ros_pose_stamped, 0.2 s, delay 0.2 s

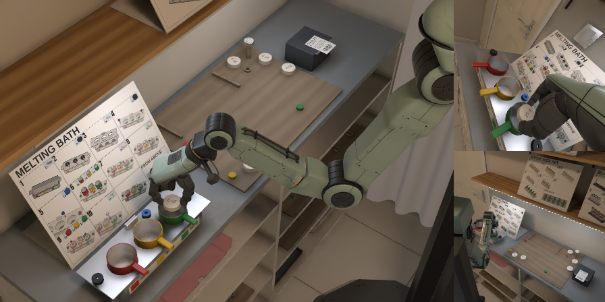R 665 10 110, 0 0 -100, 100 0 0, 23, tips 19 27 149, 20 85 150, 8 53 80, -14 50 71. Base. Camera 479 1080 1422, 3 -69 -72, -100 -4 0
pose: {position: {x: 0.6652, y: 0.0102, z: 0.1103}, orientation: {x: -0.706, y: -0.708, z: -0.002, w: 0.000}}
gripper: {position: 0.0231}
thumb: {thumb_x: 0.0195, thumb_y: 0.0268, thumb_z: 0.1488}
index: {index_x: 0.0196, index_y: 0.0847, index_z: 0.1503}
middle: {middle_x: 0.0079, middle_y: 0.0532, middle_z: 0.0802}
ring: {ring_x: -0.0135, ring_y: 0.0496, ring_z: 0.0715}
base: {forward: 0.0000, left: 0.0000, turn_left: 0.000}

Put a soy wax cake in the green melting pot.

pose: {position: {x: 0.6662, y: 0.0113, z: 0.1042}, orientation: {x: -0.706, y: -0.708, z: -0.002, w: 0.000}}
gripper: {position: 0.0079}
thumb: {thumb_x: 0.0195, thumb_y: 0.0298, thumb_z: 0.1488}
index: {index_x: 0.0195, index_y: 0.0817, index_z: 0.1503}
middle: {middle_x: 0.0079, middle_y: 0.0533, middle_z: 0.0802}
ring: {ring_x: -0.0135, ring_y: 0.0496, ring_z: 0.0714}
